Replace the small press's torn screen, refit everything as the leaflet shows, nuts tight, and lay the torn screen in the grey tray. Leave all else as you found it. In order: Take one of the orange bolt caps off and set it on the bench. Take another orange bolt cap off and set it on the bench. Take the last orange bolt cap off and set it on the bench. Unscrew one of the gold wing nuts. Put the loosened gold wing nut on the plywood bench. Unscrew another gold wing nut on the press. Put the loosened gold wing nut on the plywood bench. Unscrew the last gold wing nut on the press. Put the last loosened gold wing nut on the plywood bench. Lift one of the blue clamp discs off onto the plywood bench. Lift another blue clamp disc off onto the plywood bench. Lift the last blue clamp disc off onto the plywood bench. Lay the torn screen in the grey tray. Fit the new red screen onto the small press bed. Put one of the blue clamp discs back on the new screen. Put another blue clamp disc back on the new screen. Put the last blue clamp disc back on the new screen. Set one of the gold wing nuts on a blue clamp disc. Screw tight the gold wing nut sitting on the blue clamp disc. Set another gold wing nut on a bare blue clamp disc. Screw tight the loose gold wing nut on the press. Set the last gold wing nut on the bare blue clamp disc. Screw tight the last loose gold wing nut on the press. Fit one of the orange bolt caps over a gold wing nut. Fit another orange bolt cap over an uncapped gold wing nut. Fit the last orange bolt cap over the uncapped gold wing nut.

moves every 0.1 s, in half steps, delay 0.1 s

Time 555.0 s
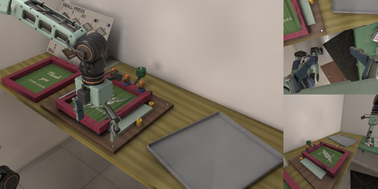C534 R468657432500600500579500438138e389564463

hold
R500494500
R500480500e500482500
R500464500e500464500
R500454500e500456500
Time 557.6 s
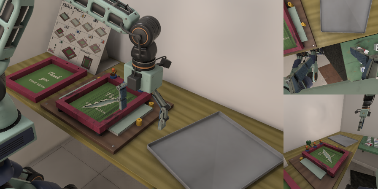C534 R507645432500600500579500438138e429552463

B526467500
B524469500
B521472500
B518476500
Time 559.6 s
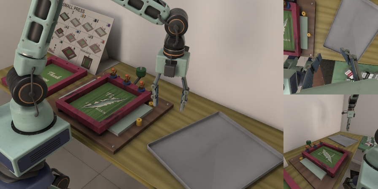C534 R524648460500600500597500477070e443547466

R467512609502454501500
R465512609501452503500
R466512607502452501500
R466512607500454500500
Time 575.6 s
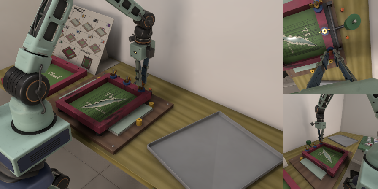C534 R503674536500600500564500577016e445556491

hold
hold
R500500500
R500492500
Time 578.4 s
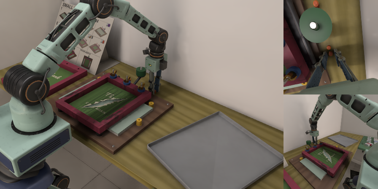C534 R519700556500600500563500578028e462582509

R500438500
R500412500
R497396497
R494396492
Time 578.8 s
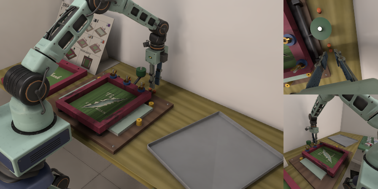C534 R519687557500600500563500578028e459576506

R490412486499514502503
R482446479499540502500
R474474472499560502500
R468490465500572500500e458470493
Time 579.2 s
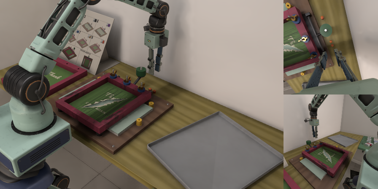C534 R517669553500600501573500569031e454567501

R466496458500576500500
R464498457499578502500
R467502456499578502500
R469508461497578501500
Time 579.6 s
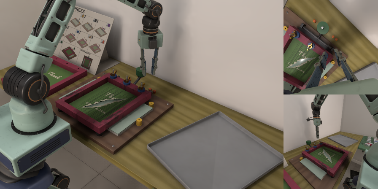C534 R510667545500600501598500519031e445560498

R474520467497566501500
R477534475500546500500
R485544482500524500500
R493550491
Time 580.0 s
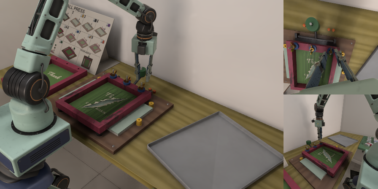C534 R504672537500600501596500472031e439557497

R499544497
R500526500500500500500
R500508500500500500477
hold
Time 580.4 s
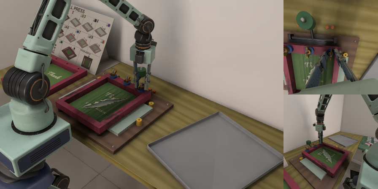C534 R503680536500600500595500468031e441559499

R500500500500498500500
hold
hold
hold
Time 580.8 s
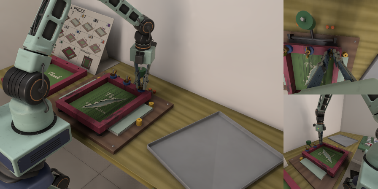C534 R503680536500600500595500468017e441559499

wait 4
R498500499
hold
hold
R498500499500454500500
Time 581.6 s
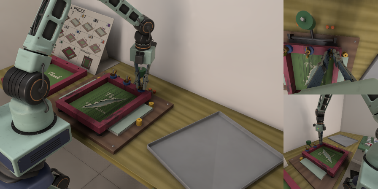C534 R503680536500600500595500468017e441559499

R498500499500410500500e514496486
R498500499500394500500
R498500499498390499500
R498500499500390500500
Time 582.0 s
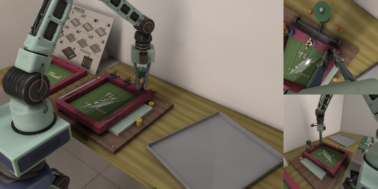C534 R503680536500600500598500519017e444559496

R500500500500398500515
R500500500500438500500
R500500500
hold
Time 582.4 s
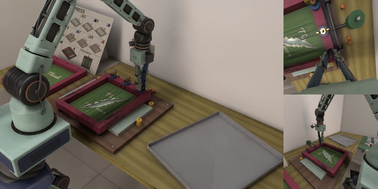C534 R503680536500600500563500578032e447558492

R500496500
R500478500500500500500
R501460498
R497458497
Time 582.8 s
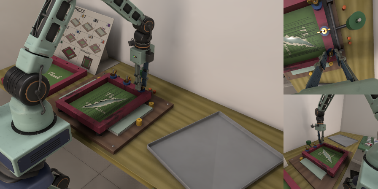C534 R503677536500600500563500578032e446556491

R491470497500500500468
R477486492
R467496484
R473504486
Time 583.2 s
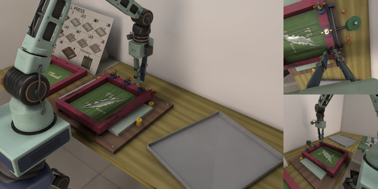C534 R500672535500600500563500578018e443554488

R486512493
R494528498
R498540499
R500536500
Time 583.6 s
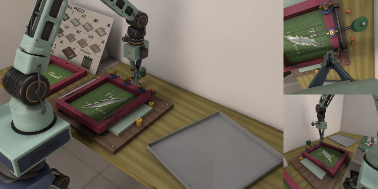C534 R496675533500600500563500578000e442553487

R500524500
hold
hold
R500500500
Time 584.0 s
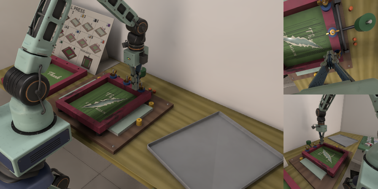C534 R496680533500600500563500578000e444555489

hold
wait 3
R518500485
R535500472
R545500480
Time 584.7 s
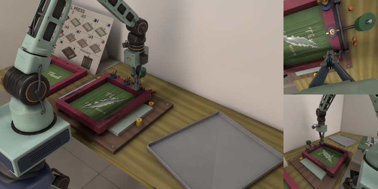C534 R499680531500600500563500578000e446555488

R547500500e523516513
R543500522e522522523
R535500538e520524526
R520500545e512522526
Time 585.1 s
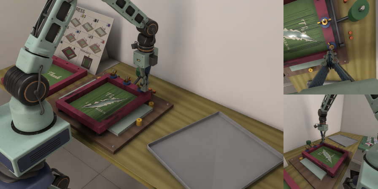C534 R507680531500600500563500578000e450558491

R500500549
R477500545
R462498535
R454500515
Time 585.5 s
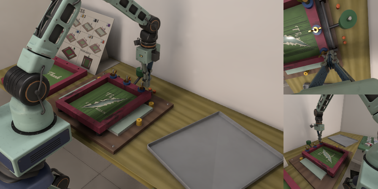C534 R507680542500600500563500578000e449561496

R453500494
R456500474
R465500462
R483500453
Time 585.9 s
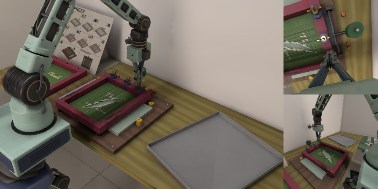C534 R498680541501600500563500578000e445558494

R506500453
R528500457
R540500465
R547500487
